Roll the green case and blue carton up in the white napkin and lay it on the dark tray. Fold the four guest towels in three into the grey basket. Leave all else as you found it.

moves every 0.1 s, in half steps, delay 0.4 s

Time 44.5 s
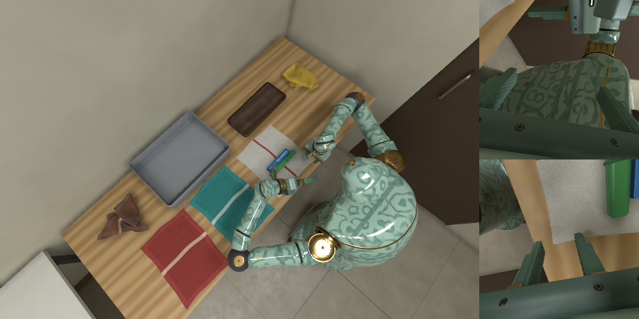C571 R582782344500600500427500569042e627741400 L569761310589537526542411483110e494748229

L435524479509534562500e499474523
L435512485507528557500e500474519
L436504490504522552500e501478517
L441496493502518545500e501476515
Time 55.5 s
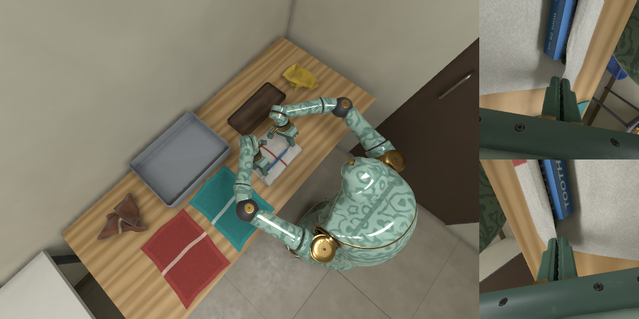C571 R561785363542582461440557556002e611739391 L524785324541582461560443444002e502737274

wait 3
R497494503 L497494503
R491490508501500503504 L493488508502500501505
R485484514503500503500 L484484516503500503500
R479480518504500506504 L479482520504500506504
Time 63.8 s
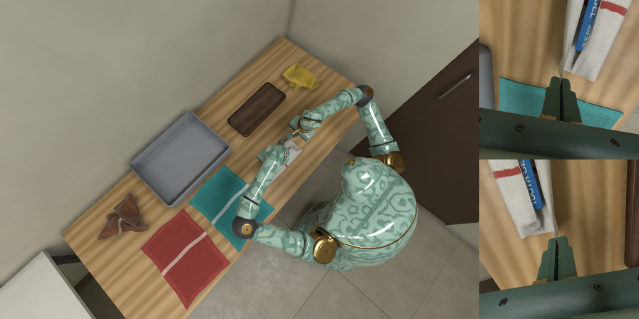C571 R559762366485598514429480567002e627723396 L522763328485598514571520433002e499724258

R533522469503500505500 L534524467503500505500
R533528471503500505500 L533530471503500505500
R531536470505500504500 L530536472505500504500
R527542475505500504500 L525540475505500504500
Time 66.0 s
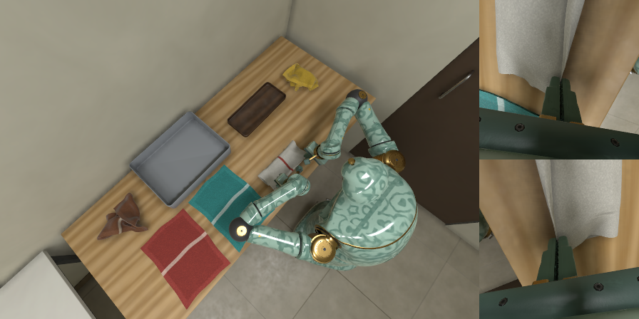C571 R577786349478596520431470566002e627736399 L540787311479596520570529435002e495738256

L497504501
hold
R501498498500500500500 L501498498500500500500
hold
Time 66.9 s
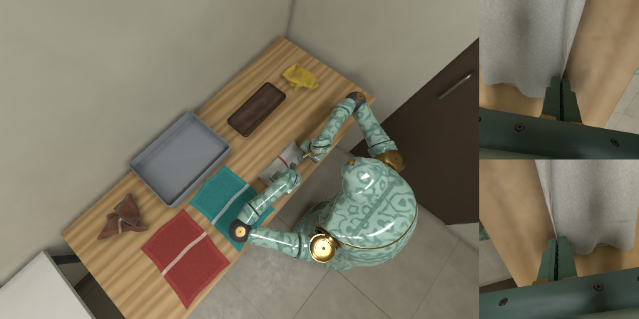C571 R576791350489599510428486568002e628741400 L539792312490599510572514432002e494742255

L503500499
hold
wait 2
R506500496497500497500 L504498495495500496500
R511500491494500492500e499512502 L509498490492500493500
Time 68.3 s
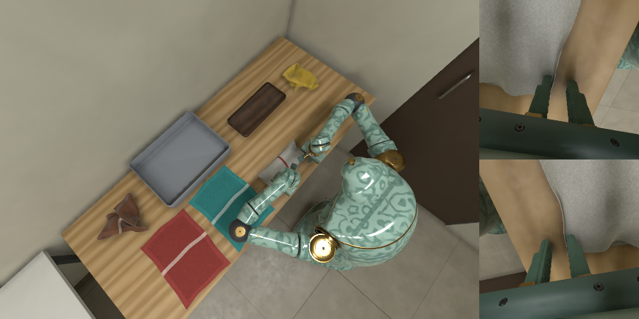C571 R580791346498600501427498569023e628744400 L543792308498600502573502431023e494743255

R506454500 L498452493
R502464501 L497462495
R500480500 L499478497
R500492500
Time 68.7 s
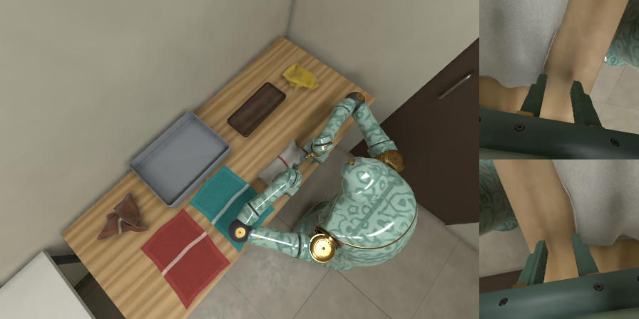C571 R582786345499600500427499569040e627742400 L544787306500600500573500431040e494742255

hold
hold
R494498498500500500508 L483490488499500502511
R488496498500500500521 L464478480498502506528
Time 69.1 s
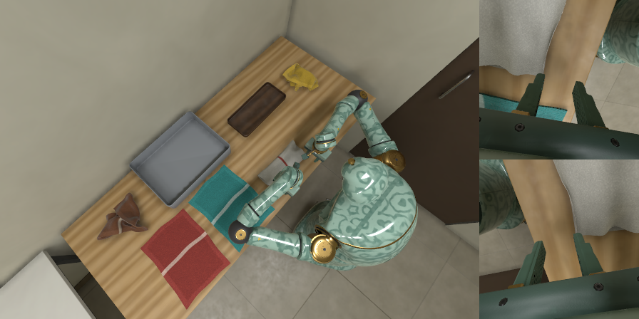C571 R582780345500600500427500569040e628737400 L544780305500600500573500431040e495737254

R478494497 L445466469494504511500
R471494499500500500510 L431460467493506515513
R466494500 L423456466492508516500
R463496496500500500508 L422454468492510518510
R459498495 L421454472489510520500
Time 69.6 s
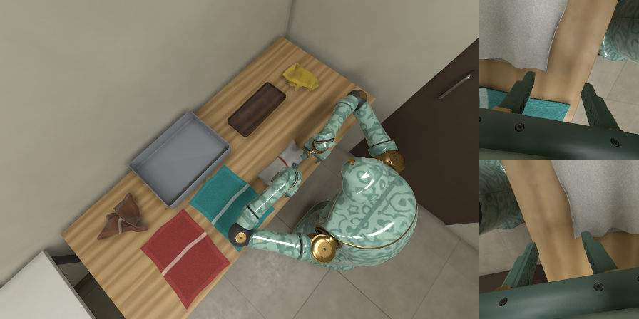C571 R581779345500600500427500569061e627737399 L540778303498600500572501431068e495735250

R457498496501500503507 L418454475489510522508
R453500495 L416454479488510523500
R451500495500500500505 L416452481486512525507
R448502491500500500500 L413452484484514524500
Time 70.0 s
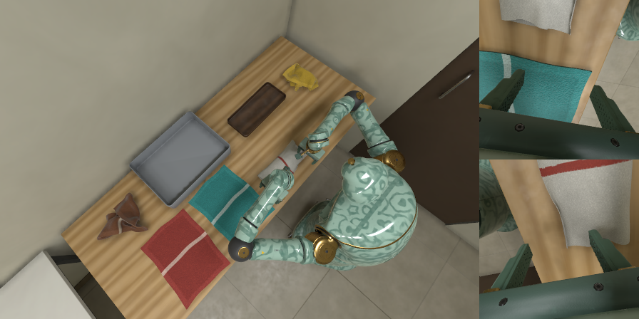C571 R574778345500600500427500569079e623736397 L524769296487599495568505427091e496725238

R446502491499500502504 L411452488483514526504
R442504490 L411452490481514527500
R442504491 L413452495480514529500
R452504493502500501500 L427462497482512523500e514474509
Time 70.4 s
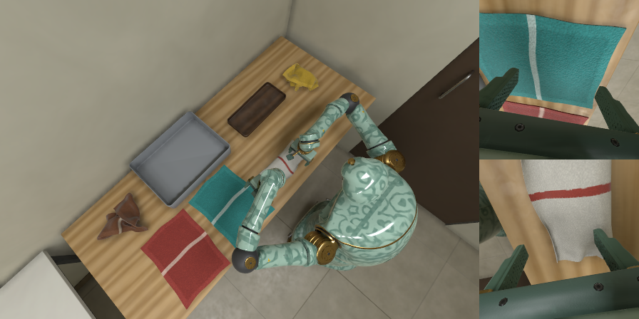C571 R564779344500600500427500569091e616735393 L507760292471595489560509421106e500716231

R466502493 L450472498486508518500
R482500496 L475484500
R494500498 L492492499498502506500
L500498500
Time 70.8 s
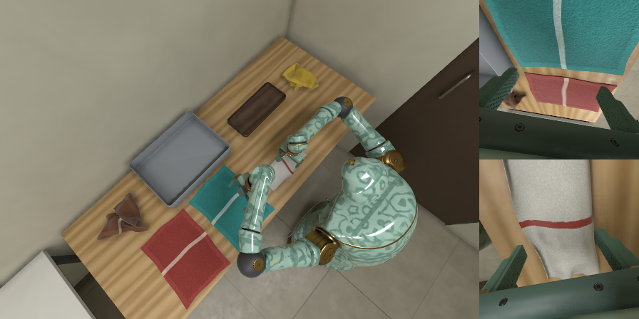C571 R552779342500600499427500569095e608734388 L488751290453586481550508414110e505707229

hold
hold
hold
R499504502500500500503
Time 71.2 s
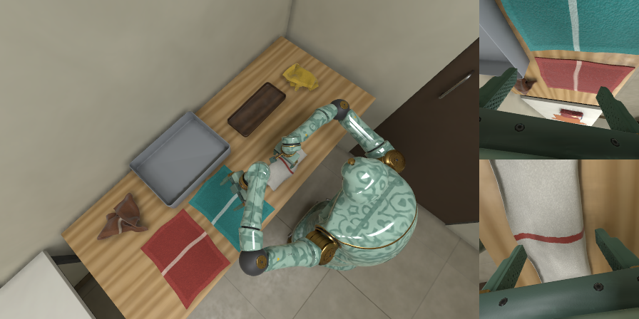C571 R547780341500600500427500569095e604734385 L481747290446581477546506412110e506705230

R497510503500500500505
R496518505
R497522503
R497524503
R497526501e499524504
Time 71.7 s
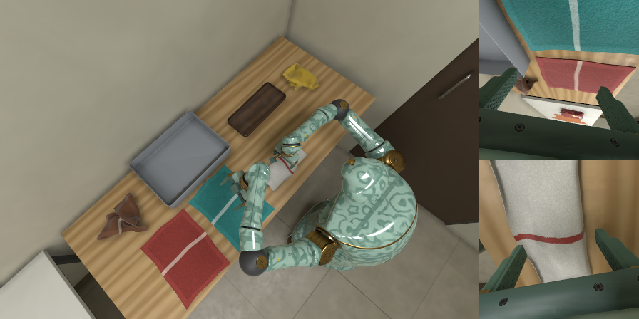C571 R547780341500600500427500569098e604734385 L481747290445581477546507412110e506705231

R501526498e499526504
R503526499
R503520499
R500514500
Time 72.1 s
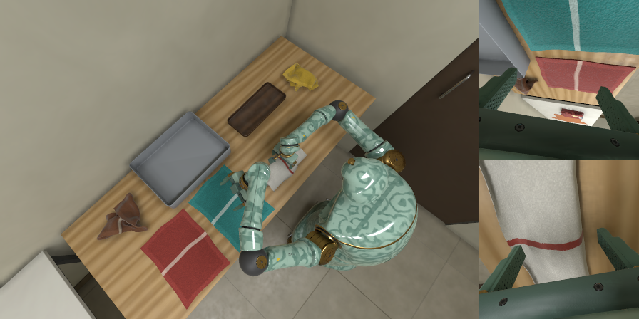C571 R546785342500600500427500569100e604737385 L481747290445581477546507412110e506705231

R500506500
hold
hold
hold
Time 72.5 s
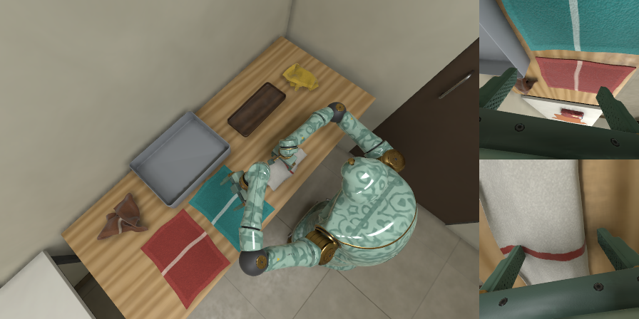C571 R546790342500600500427500569100e604741386 L481747290445581478546507412110e506705230

R501498498500498500492
hold
R500498500500500500500
hold
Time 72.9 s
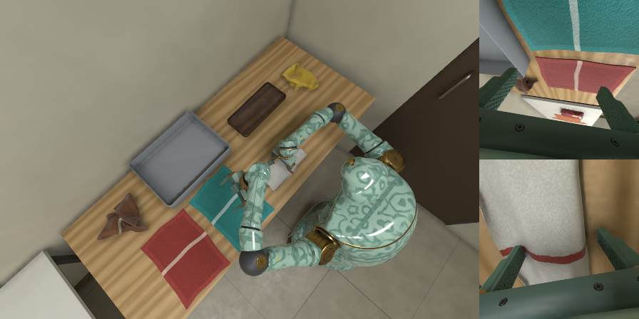C571 R546791342500600500427500569100e604742386 L481747290445581477546507412110e506705231

R502500501500500500493
hold
hold
R501498498
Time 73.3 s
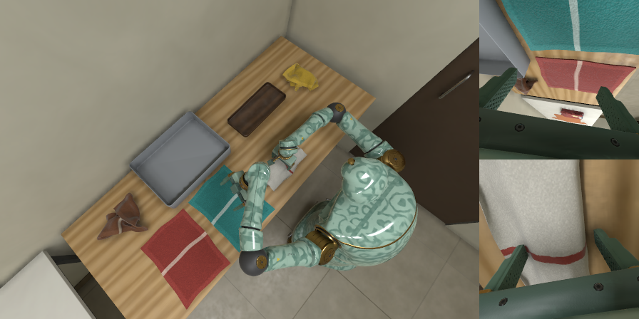C571 R546791342500600500427500568092e604742386 L481747290445581477546507412110e506705231

R501498498500500500492
hold
hold
hold
R501498498500500500492
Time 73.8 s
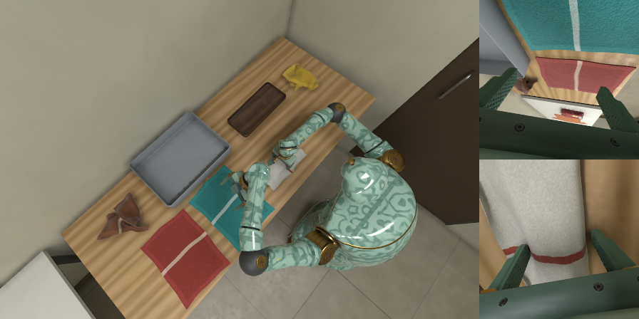C571 R546791342500600500427500568085e604742386 L481747290445581477546507412110e506705231

hold
hold
R502500501
hold
hold
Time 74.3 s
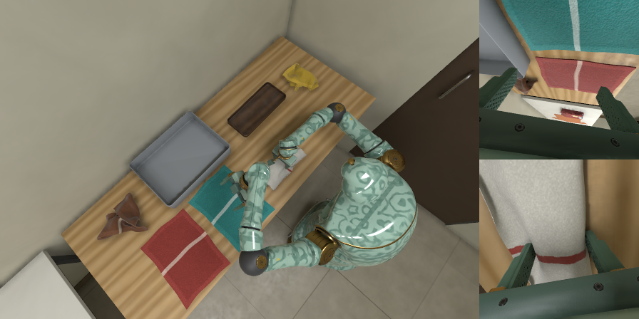C571 R546791342500600500427500568069e604742386 L481747290445581477546507412110e506705231

hold
R500498500500500500497
R500498500500500500496
hold
R501498498499500502497
hold
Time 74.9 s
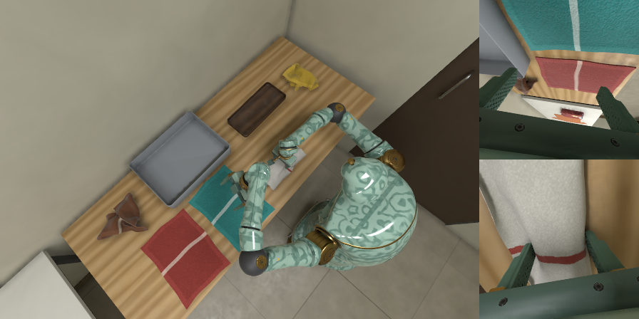C571 R546791342500600500427500568069e604742386 L481747290445581477546507412110e506705231

R503500499500500500497
hold
R502498501500500500497
R500498500
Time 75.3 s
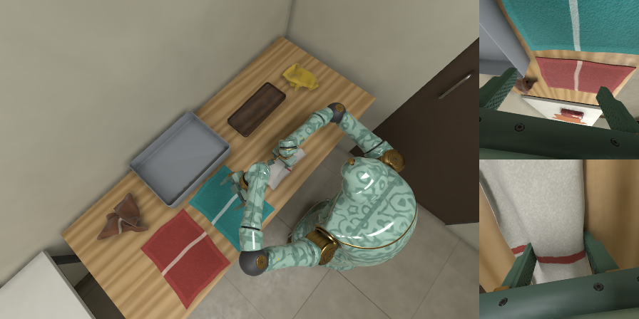C571 R546791342500600500427500568062e604742386 L481747290445581477546507412110e506705231

hold
hold
hold
R503492499
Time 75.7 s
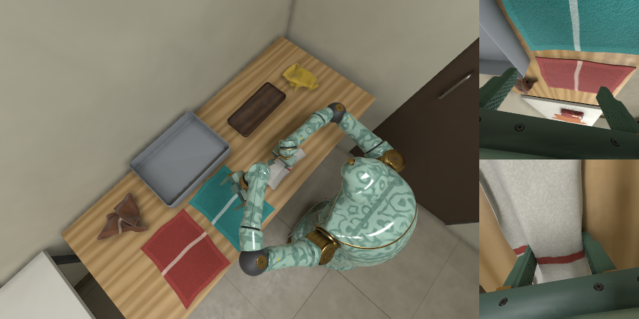C571 R546791342500600500427500568059e604742386 L481747290445581477546507412110e506705231

R503482499
R500472500
R499468502
R501470503
R501468504
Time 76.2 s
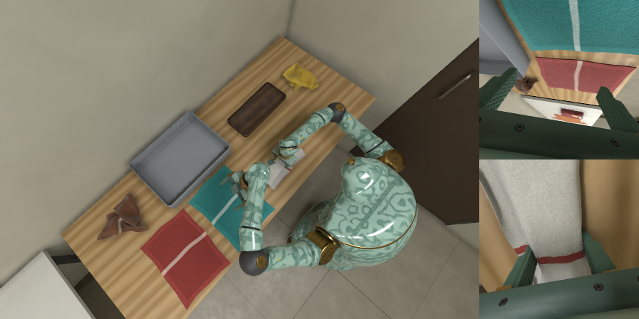C571 R546790342500600500427500568059e604742386 L481747290445581477546507412110e506705231

R502466507
R504468514500500500508
R506470525
R508472539
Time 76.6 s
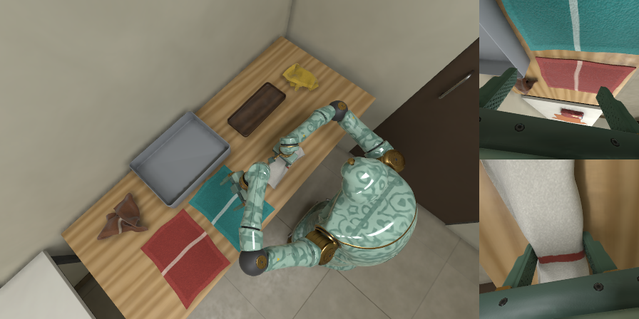C571 R546784343499600500427500568060e604738386 L481747290445581477546507412110e506705231

R511474550
R514476555
R512480548503502499500
R509484537
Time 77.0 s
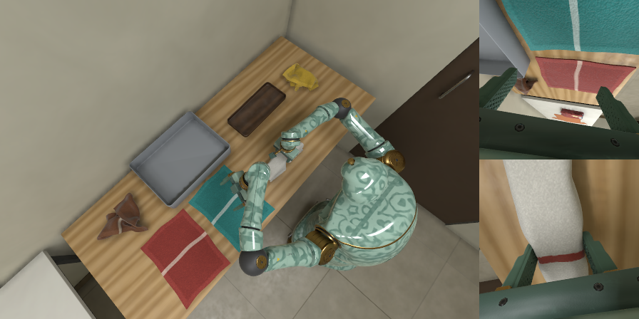C571 R547778347499600500427500568060e606733387 L481747290445581477546507412110e506705231

R505492518
hold
hold
hold
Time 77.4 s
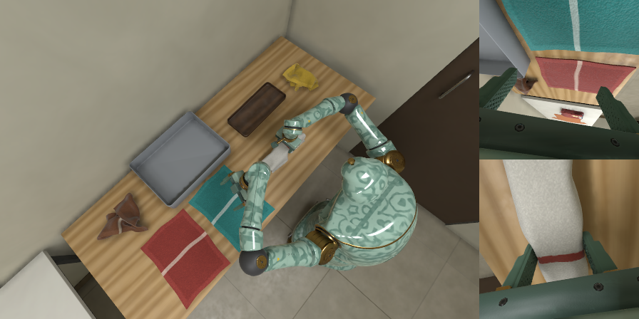C571 R549774357500600500427500569060e612730390 L481747290445581477546507412110e506705231

hold
hold
hold
hold
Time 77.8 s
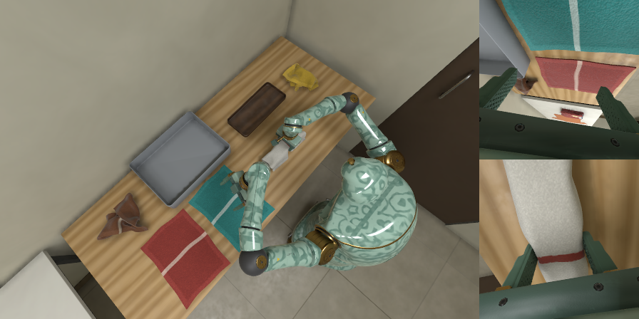C571 R549773359500600500427500569060e613729391 L481747290445581477546507412110e506705231

hold
hold
hold
hold
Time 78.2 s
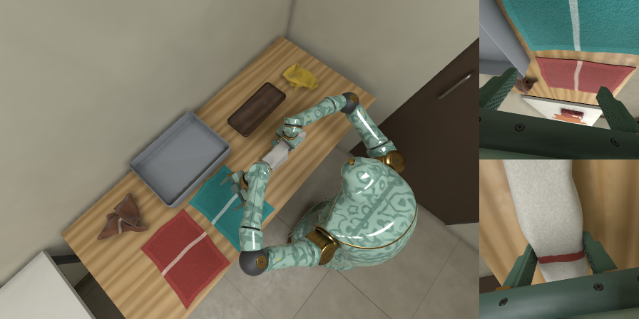C571 R549773359500600500427500569060e613729391 L481747290445581477546507412110e506705231

hold
B501500500
B503500500
B505500500
B506500500
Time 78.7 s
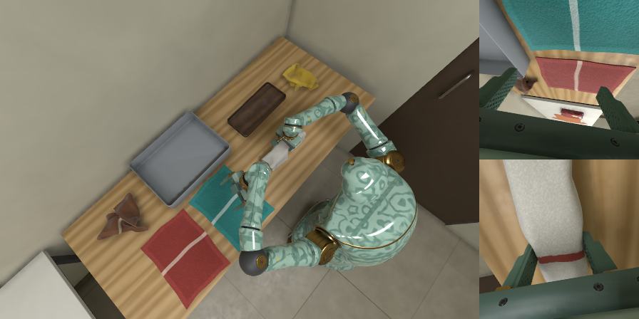C571 R549773359500600500427500569060e613729391 L481747290445581477546507412110e506705231

R502498501 B507500500
B509500500
B510500500
B510500500
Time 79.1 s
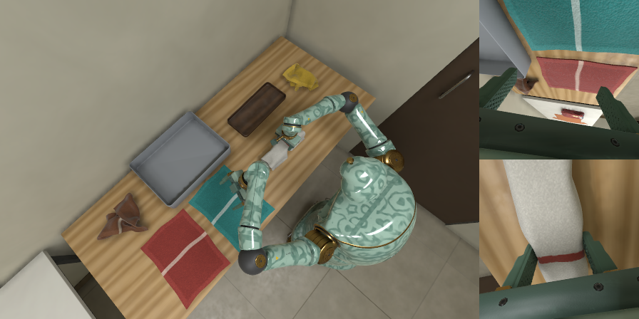C571 R548773360500600500427500569060e613729391 L480747291445581477546507412110e505705231

B510500500
B510500500
B510500500
B510500500
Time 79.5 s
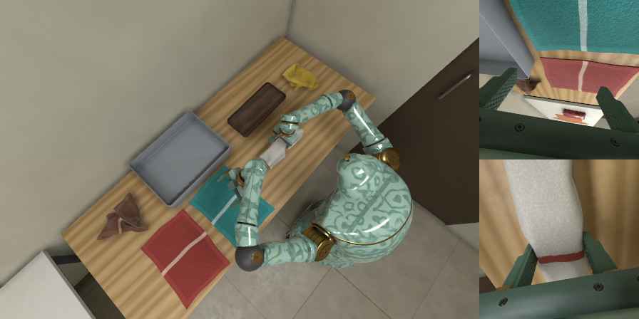C571 R545773363500600500427500569060e610729394 L478747293445581477546507412110e503705234

B509500500
B508500500
B507500500
B505500500
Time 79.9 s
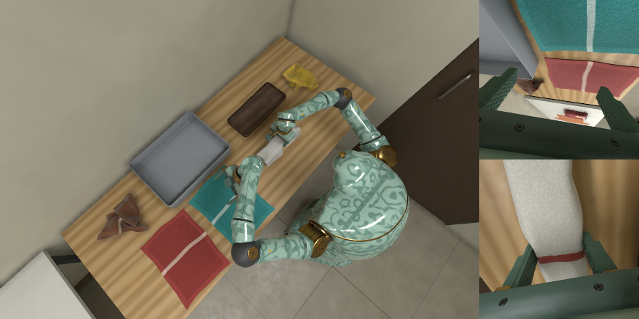C571 R542773365500600500427500569060e607729397 L475747296445581477546507412110e500705237

B503500500
hold
B501500500
B502500500
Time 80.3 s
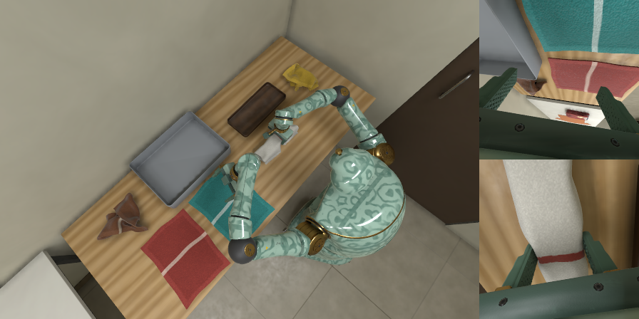C571 R540773368500600500427500569060e605729399 L472747298445581477546507412110e497705239

B504500500
B506500500
B507500500
B508500500
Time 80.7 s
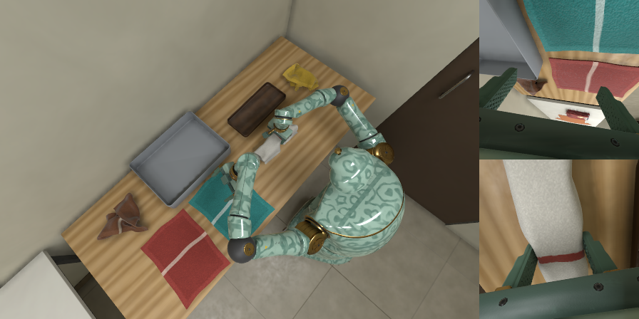C571 R540773368500600500427500569060e604729400 L472747299445581477546507412110e497705240

B509500500
B510500500
B511500500
B511500500
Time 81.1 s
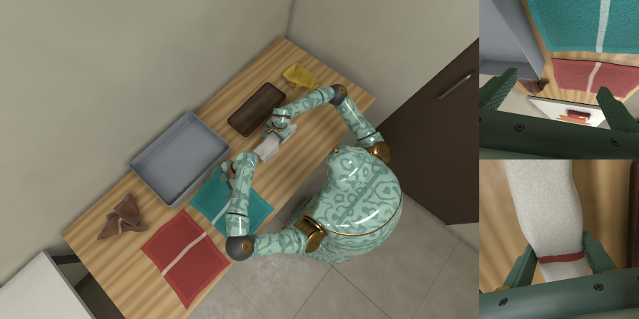C571 R538773370500600500427500569060e602729401 L470747301445581477546507412110e495705241

B510500500
B509500500
B508500500
B507500500
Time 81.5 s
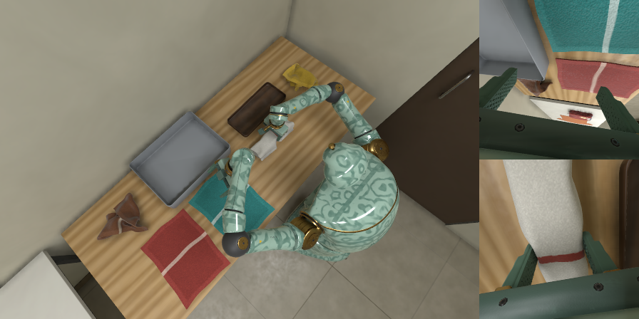C571 R535773373500600500427500569060e599729404 L467747304445581477546507412110e492705244

B505500500
B504500500
hold
hold
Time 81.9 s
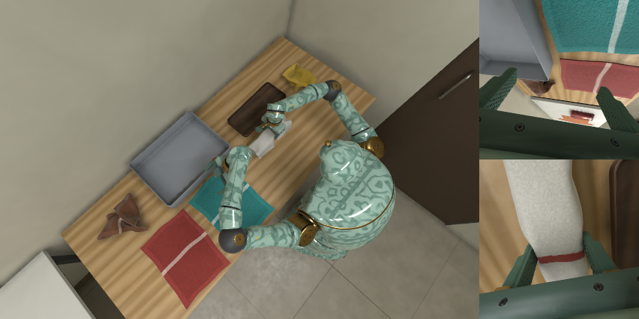C571 R532773375500600500427500569060e597729407 L464747306445581477546507412110e489705247

hold
hold
hold
hold
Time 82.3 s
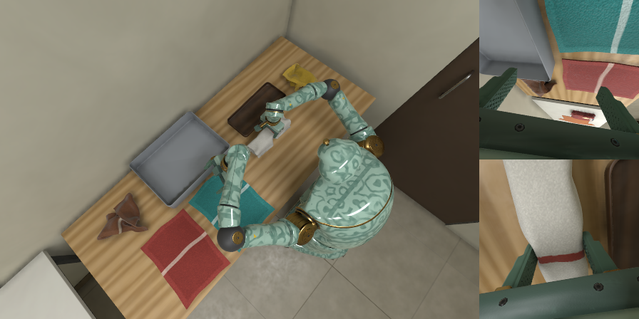C571 R531773376500600500427500569060e595729408 L463747307445581477546507412110e488705248

hold
hold
R495496515501500503500
R489496534504500506500
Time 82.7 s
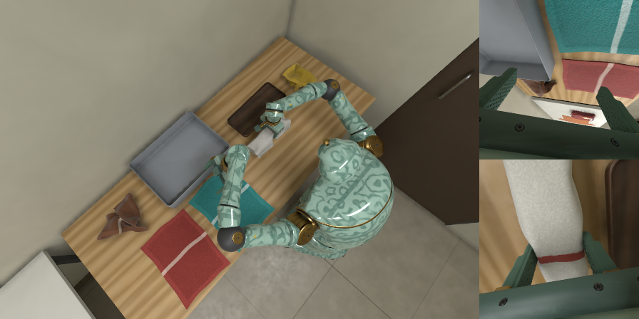C571 R531773376500600500427500569060e595729408 L463747307445581477546507412110e488705248

R483494553508500509500
R479492565510500509500
R475492570511500510500
R474492572513500513500
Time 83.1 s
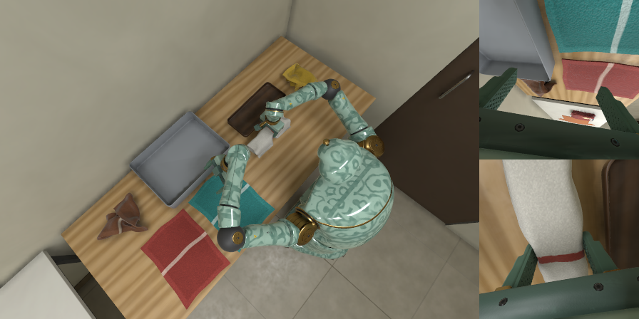C571 R530773379499600501427498569060e596729408 L463747307445581477546507412110e488705248

R471492570512500514500
R471492570512500514500
R469494570515500513500
R467494569516500516500
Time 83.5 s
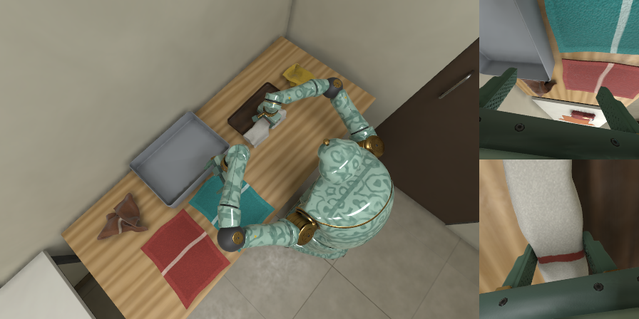C571 R525772392492599508428489568060e598728409 L463747307445581477546507412110e488705248

R467494569515500518500
R466494571517500518500
R464494572519500519500
R462494572518498521500
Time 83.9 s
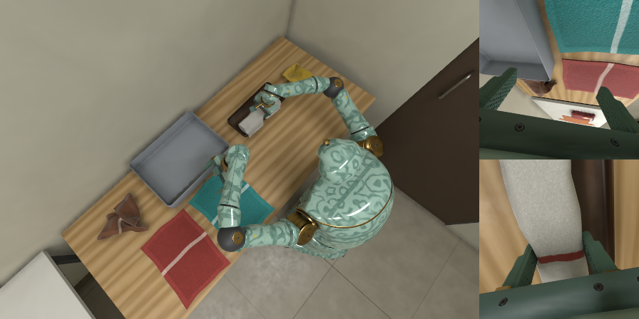C571 R519771407482597517430476567060e599728410 L463747307445581477546507412110e488705248

R459494567517498520500
R457496560517500518497
R453496552514500515500
R451496547513500513500
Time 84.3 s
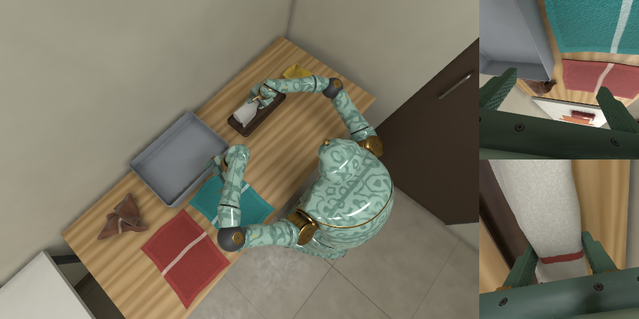C571 R511770423470591528434459563058e600730411 L463747307445581478546507412110e488705248

R455500542510500509497
R474502523
R492500506501500503497
R499498497501500503500
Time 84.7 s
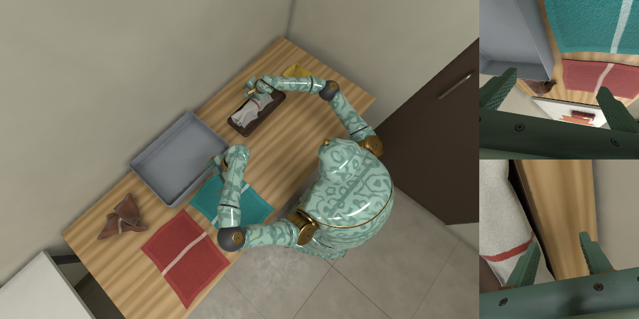C571 R502769436460584537439445557055e597734410 L463747307445581477546507412110e488705248

R501498498501500503497
hold
R501498498500500500497
hold
